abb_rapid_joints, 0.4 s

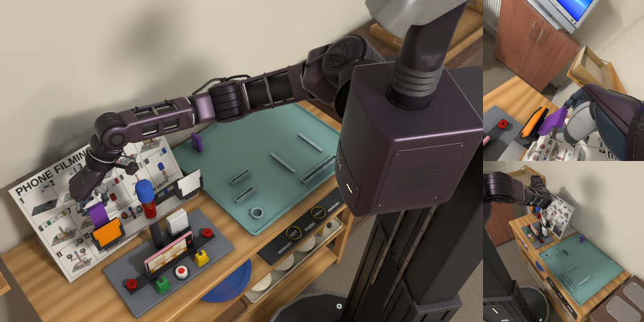R joints 47 30 -38 68 54 -61 -13, 619 -179 288, -1 1 -100, 87 50 -1, 20, tips 13 16 104, 12 59 105, 6 37 53, -9 36 47, -18 35 43. Torso joints 876. Base. Camera 383 498 1184, -10 -64 -76, -99 16 -1
MoveAbsJ [46.9,29.9,-38.0,68.4,54.5,-61.2,-12.7], vmax, fine, tool0;
g_MoveTo 19.7;
Set_thumb [12.6,16.2,104.4];
Set_index [12.3,59.5,105.2];
Set_middle [5.5,37.5,53.0];
Set_ring [-8.6,35.8,46.8];
Set_little [-18.1,34.7,43.1];
Set_torso [876.4];
Set_base [0.0,0.0,0.0];

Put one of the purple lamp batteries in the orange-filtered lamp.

MoveAbsJ [46.4,29.5,-38.1,67.8,54.3,-60.4,-13.0], vmax, fine, tool0;
g_MoveTo 4.4;
Set_thumb [13.8,35.5,100.0];
Set_index [14.5,41.6,99.7];
Set_middle [5.5,37.5,52.9];
Set_ring [-8.9,35.1,47.1];
Set_little [-17.8,34.7,43.3];
